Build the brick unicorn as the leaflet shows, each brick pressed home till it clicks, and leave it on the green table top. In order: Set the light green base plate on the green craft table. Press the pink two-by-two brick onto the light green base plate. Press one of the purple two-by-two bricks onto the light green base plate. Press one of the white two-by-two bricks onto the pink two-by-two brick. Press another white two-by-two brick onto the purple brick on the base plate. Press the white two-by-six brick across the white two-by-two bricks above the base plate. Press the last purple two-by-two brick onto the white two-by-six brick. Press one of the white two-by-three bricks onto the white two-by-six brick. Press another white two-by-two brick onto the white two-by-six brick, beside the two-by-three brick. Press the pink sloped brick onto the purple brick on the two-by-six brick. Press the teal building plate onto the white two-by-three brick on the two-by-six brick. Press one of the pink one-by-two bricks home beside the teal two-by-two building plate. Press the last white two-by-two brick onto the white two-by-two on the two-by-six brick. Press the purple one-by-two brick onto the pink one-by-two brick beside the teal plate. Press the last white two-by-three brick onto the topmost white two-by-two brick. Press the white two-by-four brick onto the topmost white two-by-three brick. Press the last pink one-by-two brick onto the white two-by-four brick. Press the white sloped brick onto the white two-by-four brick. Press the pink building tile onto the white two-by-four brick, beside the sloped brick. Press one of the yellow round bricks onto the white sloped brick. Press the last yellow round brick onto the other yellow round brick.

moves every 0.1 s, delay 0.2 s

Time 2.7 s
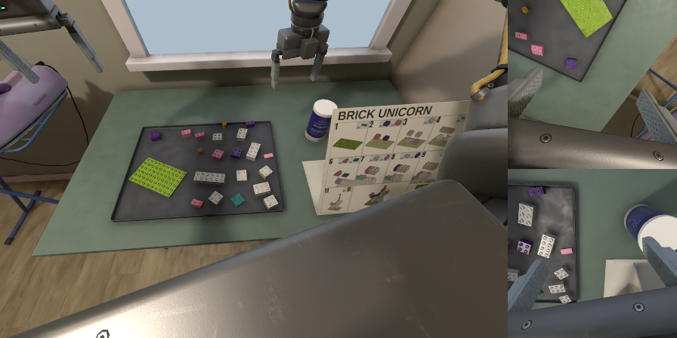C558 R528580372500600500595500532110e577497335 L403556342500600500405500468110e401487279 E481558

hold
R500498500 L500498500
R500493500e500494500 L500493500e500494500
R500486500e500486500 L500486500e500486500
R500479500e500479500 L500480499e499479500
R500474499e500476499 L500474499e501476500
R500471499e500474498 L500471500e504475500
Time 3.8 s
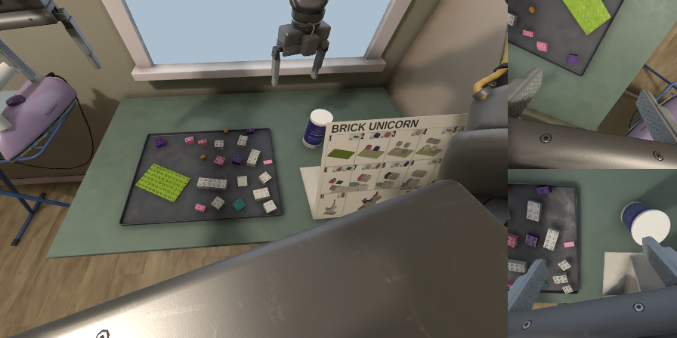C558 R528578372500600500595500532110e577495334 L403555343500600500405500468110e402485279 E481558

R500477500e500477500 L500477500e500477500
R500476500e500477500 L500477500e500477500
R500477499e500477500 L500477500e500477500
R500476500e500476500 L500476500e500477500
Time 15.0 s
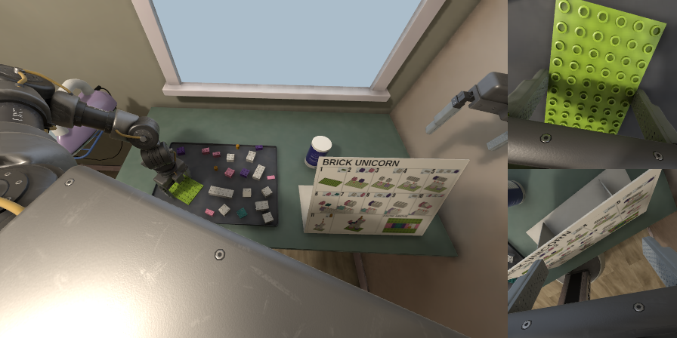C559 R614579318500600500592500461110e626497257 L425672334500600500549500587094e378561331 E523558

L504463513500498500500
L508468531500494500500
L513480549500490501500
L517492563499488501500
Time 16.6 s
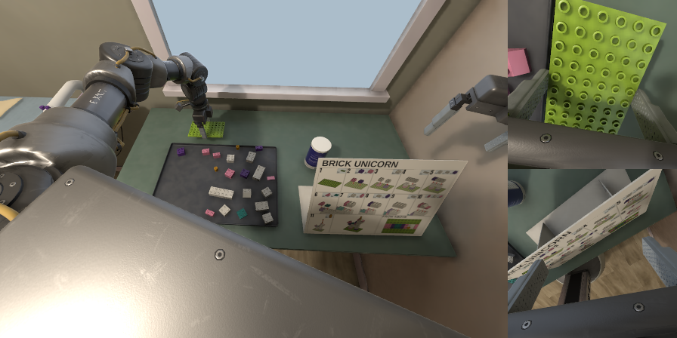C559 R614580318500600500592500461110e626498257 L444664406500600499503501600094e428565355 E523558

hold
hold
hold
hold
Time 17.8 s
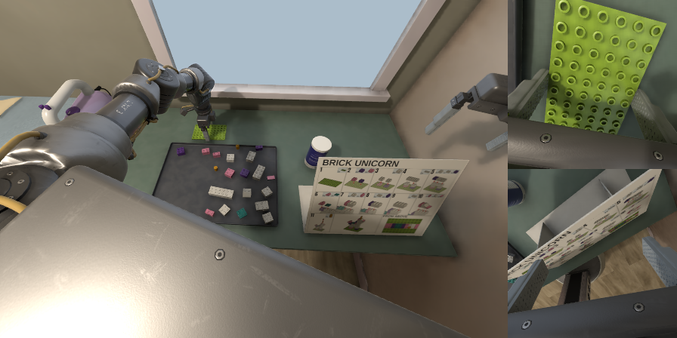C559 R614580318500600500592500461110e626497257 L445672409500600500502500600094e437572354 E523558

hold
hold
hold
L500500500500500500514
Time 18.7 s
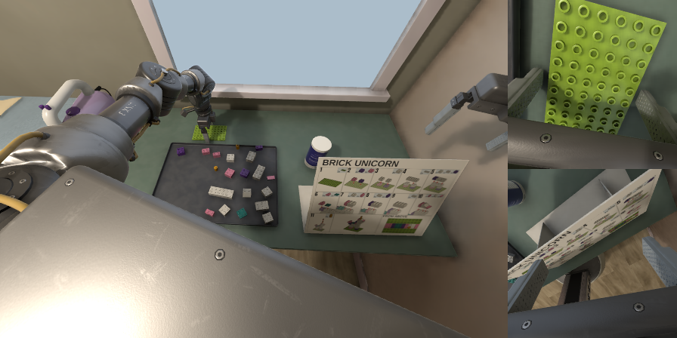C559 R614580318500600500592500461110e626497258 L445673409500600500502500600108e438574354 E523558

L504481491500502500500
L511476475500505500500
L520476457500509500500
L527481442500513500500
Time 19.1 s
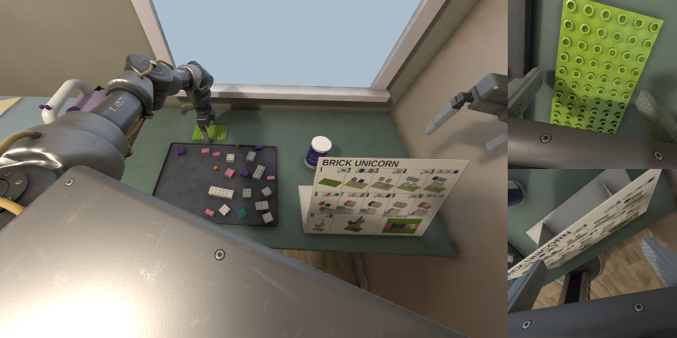C559 R614580318500600500592500461110e626497257 L445670408500600500503500600108e433570354 E523558

L532488433500515500500
L534491430499515500500
L534493430499515500500
L535493429499516500500
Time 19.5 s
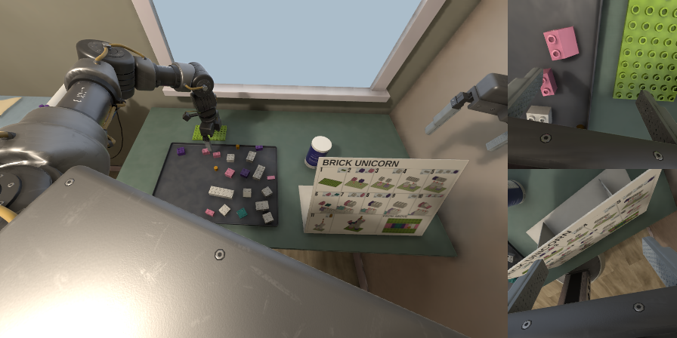C559 R614579318500600500592500461110e626497258 L457662385499600501520499598108e417561353 E523558

L532495432499515500500
L529498439499512500500e516504504
L522505454498508500500e518506504
L512512474
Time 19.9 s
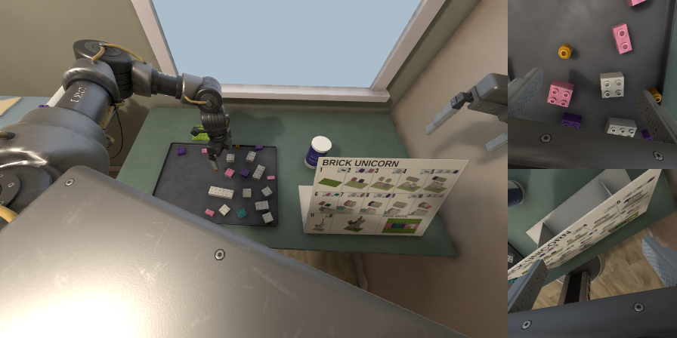C559 R614580318500600500592500461110e626497258 L469659359500600501539499592108e416561353 E523558

L505513489
hold
hold
hold
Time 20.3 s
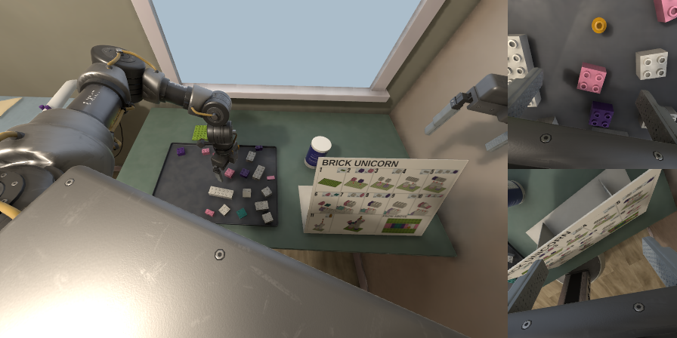C559 R613580318500600500592500461110e626497258 L473663349499600500544500590108e421564354 E523558

hold
L501504500500501500460
L501508499500501500460
L501515498500501500460
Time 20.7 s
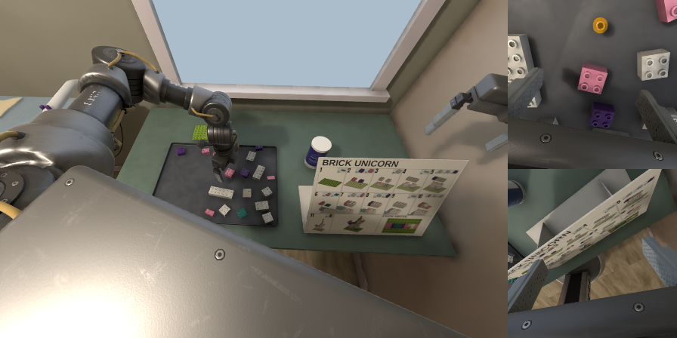C559 R614580318500600500592500461110e626497258 L474663349500600500544500590108e421564354 E523558

L501518499500501500460
L501518499500501500460
L501512500500501499470
L500506500
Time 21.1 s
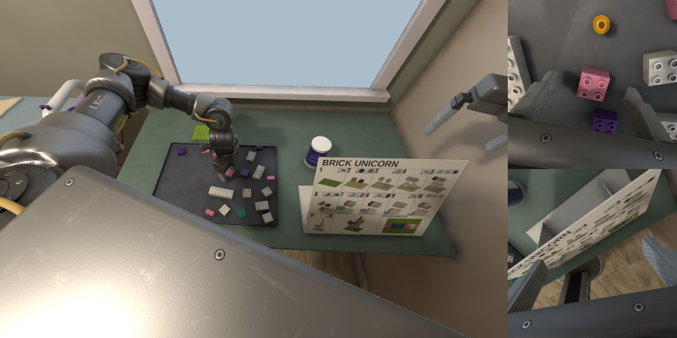C559 R614580318500600500592500461110e626497258 L474669349500600500545500589070e422568353 E523558

L500502500501500500500
hold
hold
hold
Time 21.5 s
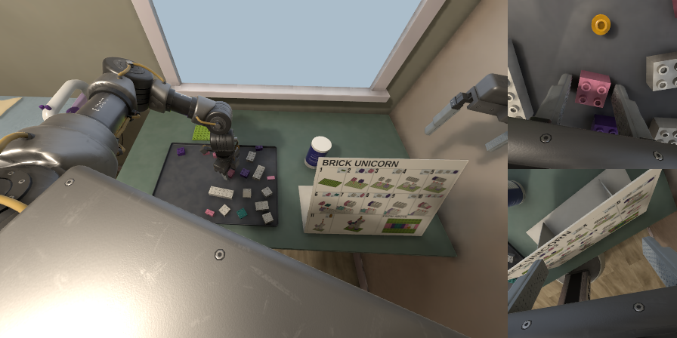C559 R614580318500600500592500461110e626497258 L474671349500600500545500589047e423570353 E523558

hold
hold
L500500500500500500479
hold
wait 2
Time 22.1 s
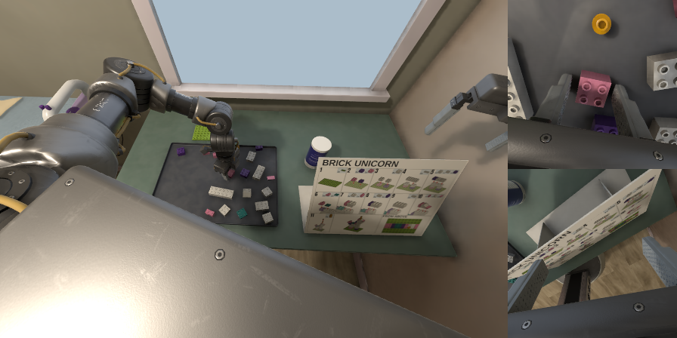C559 R614580318500600500592500461110e626497258 L474671349500600500545500589047e423570353 E523558

hold
hold
L500500500500500500494
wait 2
L500493500
L499484501
L495473507500498500500
L489469516500496500500
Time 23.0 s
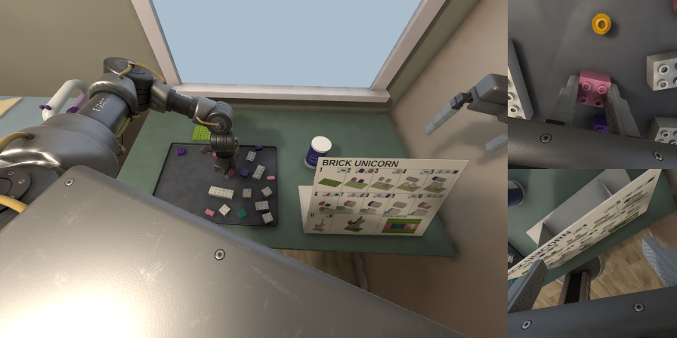C559 R614580318500600500592500461110e626497258 L474671349500600500545500589030e423570353 E523558

L479476534499492500500e480477499
L469488550499489500500
L463497560500487500500
L461501562501486500500
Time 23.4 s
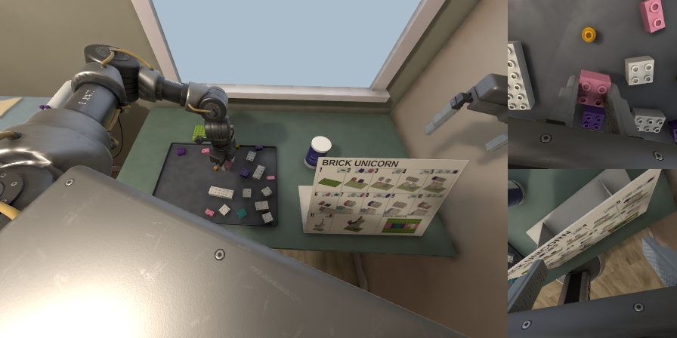C559 R613580318500600500592500461110e626497258 L470660355500600500541500591030e417562353 E523558

L461503562501486500500
L461503562501486500500
L461503563501486500500
L463504562501487500500
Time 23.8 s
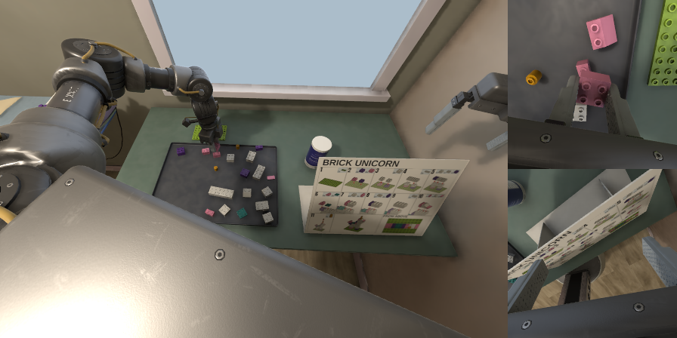C559 R614579318500600500592500461110e626497257 L456660378500600500524500597030e411560351 E523558

L467509555500489501500
L473513545500491501500
L484516527501495501500
L493516512
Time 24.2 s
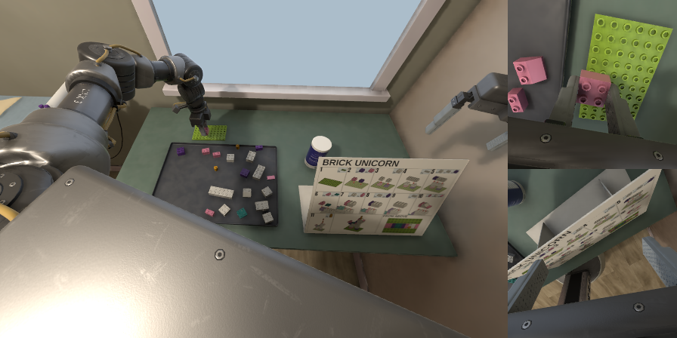C559 R614579318500600500592500461110e626497257 L441661402501600499507501600030e419563353 E523558

L499512502
hold
hold
hold
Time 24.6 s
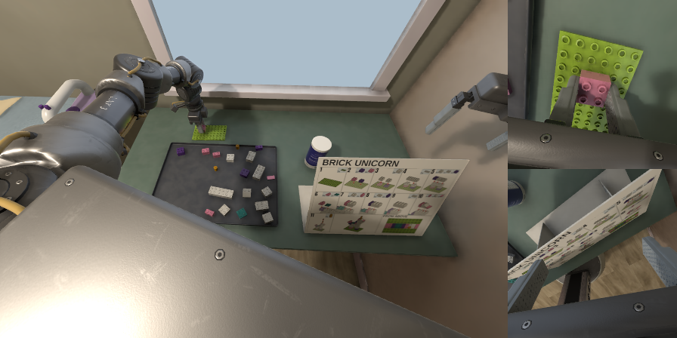C559 R614579318500600500592500461110e626497257 L437667409500600500502500600030e428569354 E523558

hold
hold
L500502500
L500505501
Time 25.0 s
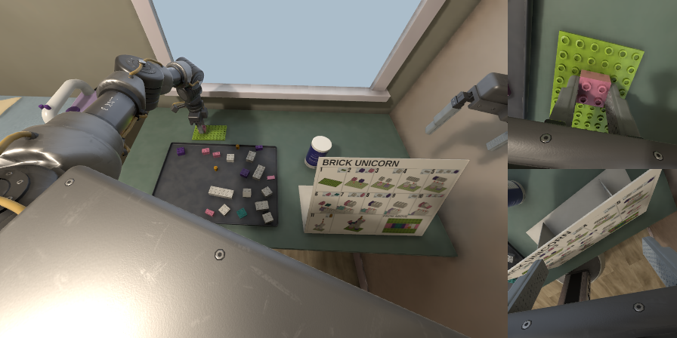C559 R614579318500600500592500461110e626497257 L437667409500600500502500600030e429570354 E523558

L500505501
L500504500
L500504500
L500506500
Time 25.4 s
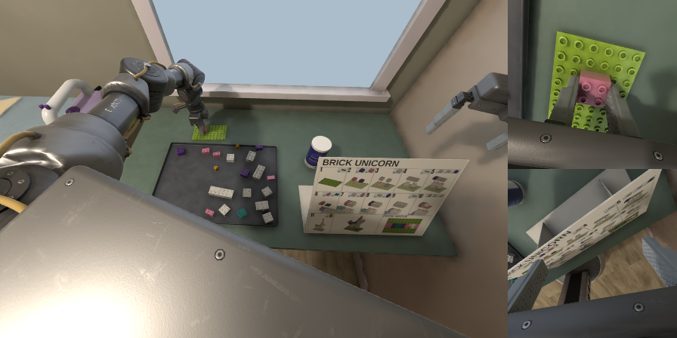C559 R614579318500600500592500461110e626497257 L437669409500600500502500600030e430571354 E523558

L500506500
L500508500
L500508500500501500500
hold
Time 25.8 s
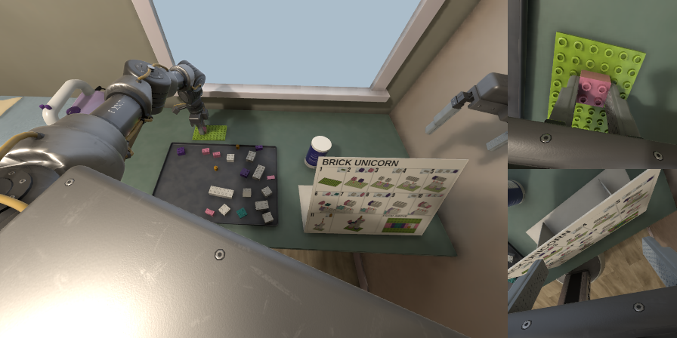C559 R614579318500600501592500461110e626497258 L437670410500600500502500600030e432572354 E523558

L500503500
L500500500
hold
hold
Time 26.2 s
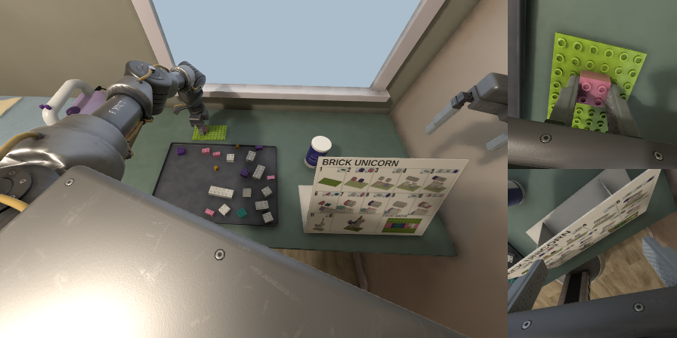C559 R614579318500600500592500461110e626497258 L437670409499600500503500600030e432573354 E523558

L500500499
hold
hold
hold
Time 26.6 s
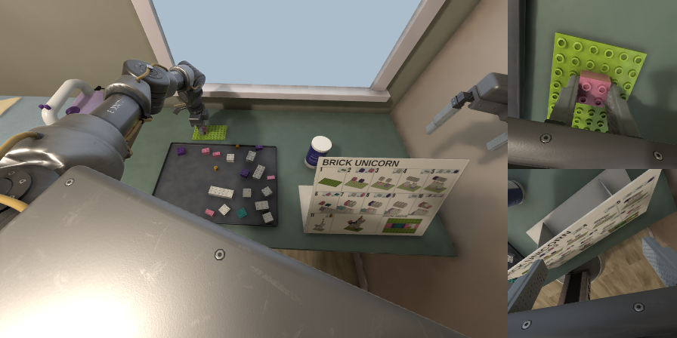C559 R614579318500600500592500461110e626497258 L437670409500600500503500600030e431572354 E523558

L500500500500500500517
hold
hold
hold
L500496500
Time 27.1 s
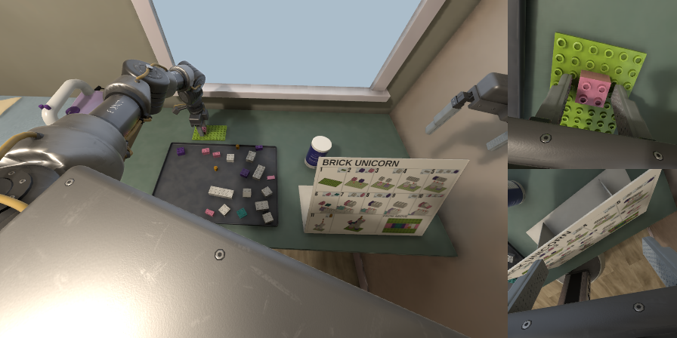C559 R614579318500600500592500461110e626497257 L437670409500600500503500600047e431572354 E523558

L500490500
L503482496
L509474489500501500500e474472502
L519474478500504500500
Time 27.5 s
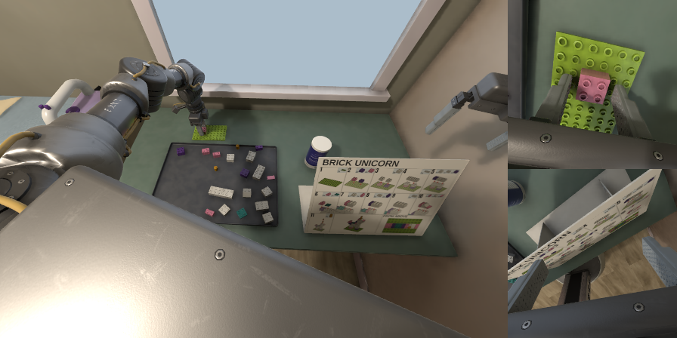C559 R614579318500600500592500461110e626497257 L437668409500600500503500600047e430571354 E523558

L531480464499507500500
L541490453499510500500
L546495449500511499500
L546498448500511499500
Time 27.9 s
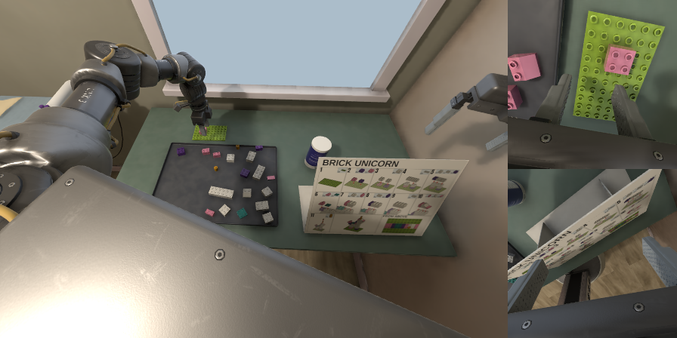C559 R614580318500600500592500461110e626497258 L446660399499600500509500600047e419562354 E523558

L546499447499510500500e505499501
L547499447499511500500e515500504
L547499447499511500500e521502505
L547499447499511500500e525504505
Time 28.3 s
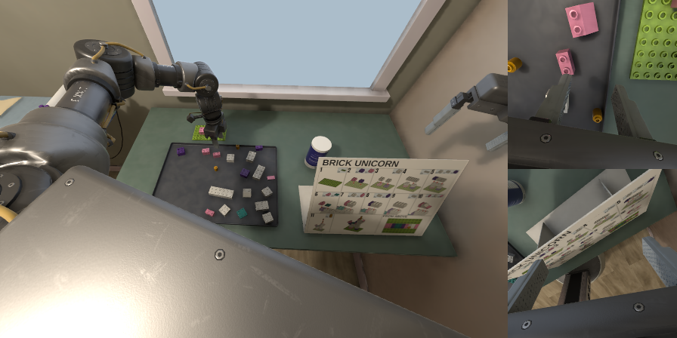C559 R614580318500600500592500461110e626497258 L463659379500600501523499597047e416561353 E523558

L546499448499510500500e533504506
L542500452500509500500
L537504458500507500500
L526508470499504500500
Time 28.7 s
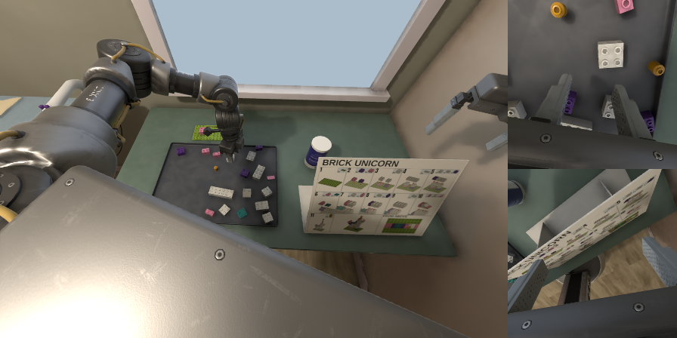C559 R614579318500600500592500461110e626497258 L481658359500600500537500593047e426561355 E523558

L515513483499502500500
L505512494
hold
hold
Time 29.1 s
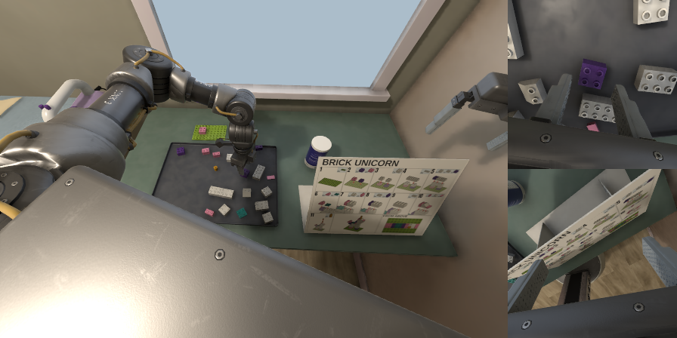C559 R613579318500600500592500461110e626497258 L490661349500600500541500591047e437565356 E523558

hold
L500500500
L500501500
L499504500
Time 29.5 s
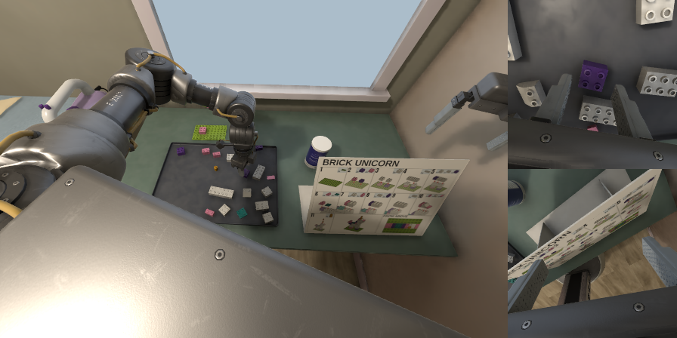C559 R614579318500600500592500461110e626497258 L490662348500600500541500591047e437566356 E523558

L499508500500501500500
L499514500
L500518500
L500517500
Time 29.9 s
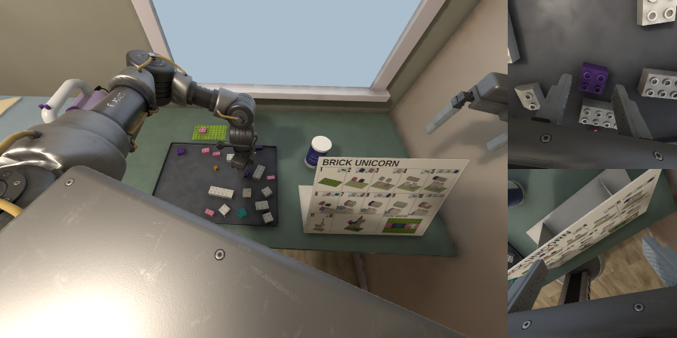C559 R614579318500600500592500461110e626497257 L490665349500600500542500591047e437567355 E523558

L500513500
hold
L500502500
hold
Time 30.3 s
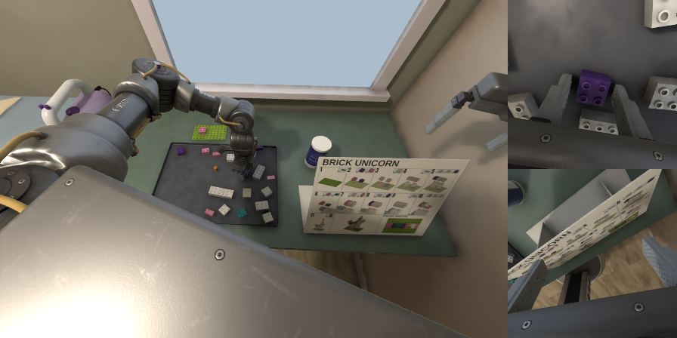C559 R614579318500600500592500461110e626497257 L490670349500600500542500591047e438571354 E523558

hold
L500500500500500500480
hold
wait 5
L500500500500500500494
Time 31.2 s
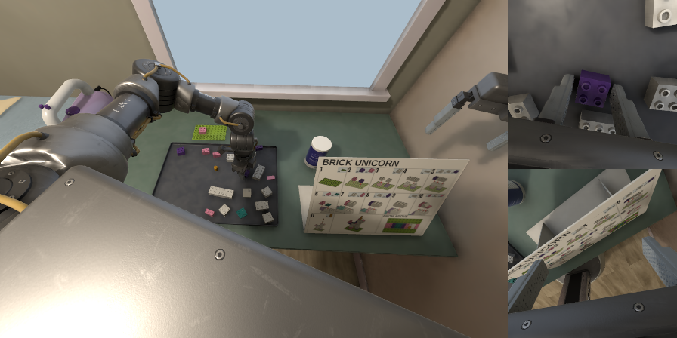C559 R614579318500600500592500461110e626497257 L490671349500600500542500591043e438572354 E523558

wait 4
L500492500
L499483501
L495471509500498500500
L488465519500496500500
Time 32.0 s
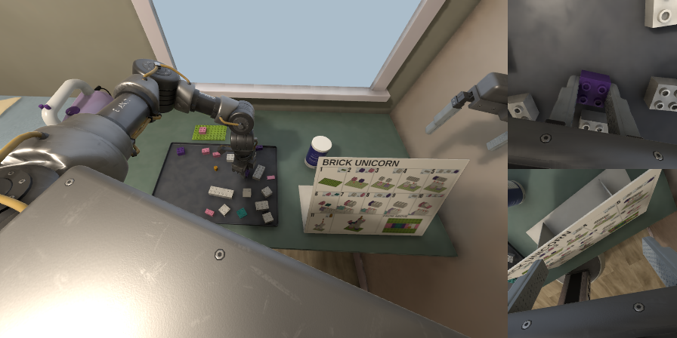C559 R614579318500600500592500461110e626497257 L490670349500600500542500591030e438571354 E523558

L477470537500493500500e475473502
L467482552500490500500e472478500
L461490562500488500500
L459493564500487500500
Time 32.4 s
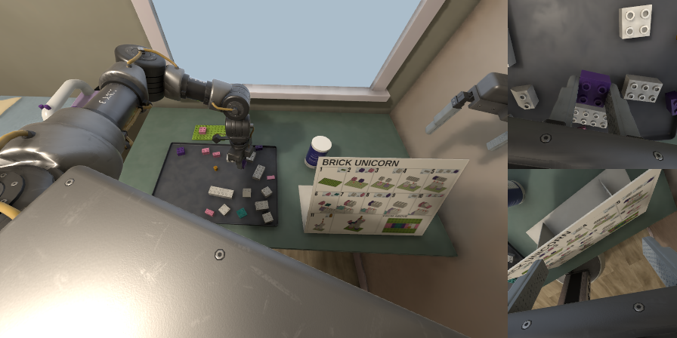C559 R613579318500600500592500461110e626497258 L487660353500600500539500592030e432563356 E523558

L460493565501487500500
L461494564501487500500
L461495563501488500500
L462497561501488500500
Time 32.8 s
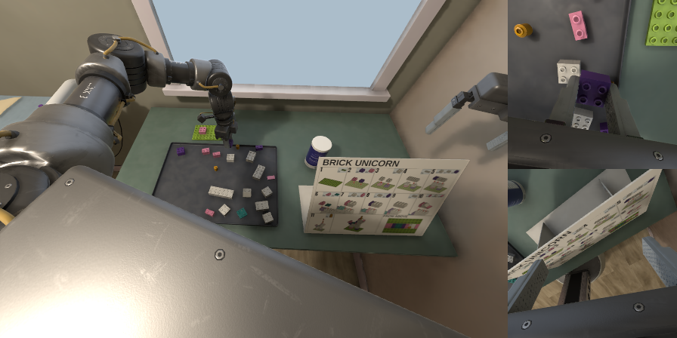C559 R614579318500600500592500461110e626497257 L471655380500600500522500598030e423558355 E523558

L468508552501490500500
L477519538500493501500
L488524520500496501500
L497521508
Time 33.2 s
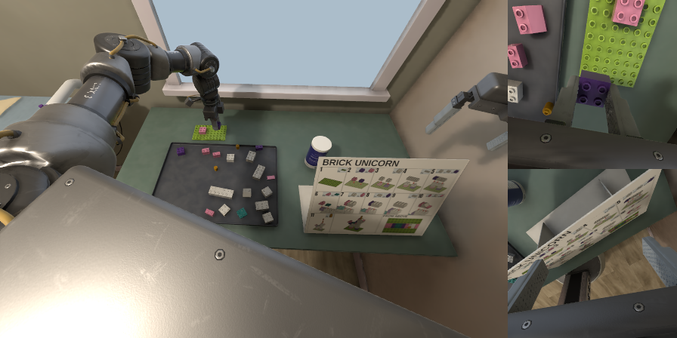C559 R614579318500600500592500461110e626497257 L456655403501600500506500600030e428560356 E523558

L500513500
hold
L500501500
hold
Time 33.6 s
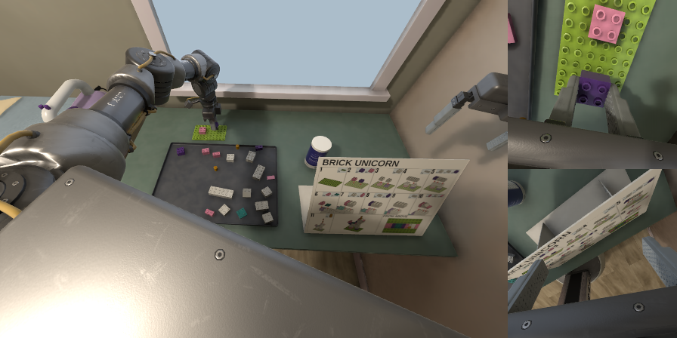C559 R613579318500600500592500461110e626497257 L453662408500600500503500600030e437567355 E523558

hold
hold
L500506499
L500512499
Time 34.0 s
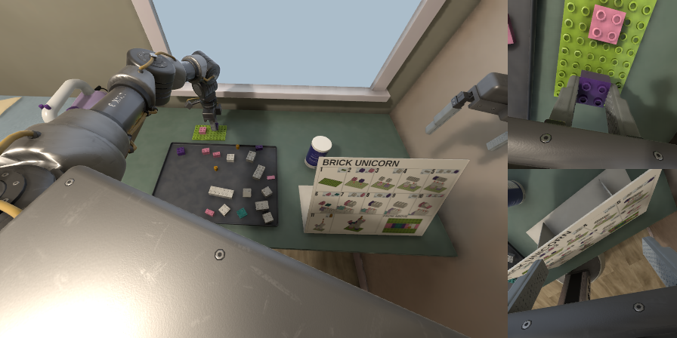C559 R614579318500600500592500461110e626497257 L453663409500600500503500600030e437567355 E523558

L500516499
L500514500
L500510500
L500506500
